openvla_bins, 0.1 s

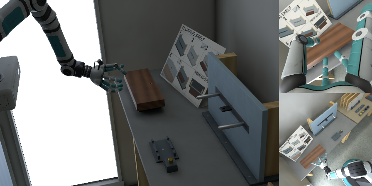R -85 -58 1997, 96 26 9, -27 90 34, 60, tips 0 -39 147, 111 -36 131, 22 30 146, -22 31 146, -110 -36 132. Base. Camera 1002, -9 -88 -46

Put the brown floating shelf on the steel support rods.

122 127 134 132 132 128 100 128 128 128 128 128 128 128 128 128 128 128 128 127 128 126 128 128 128
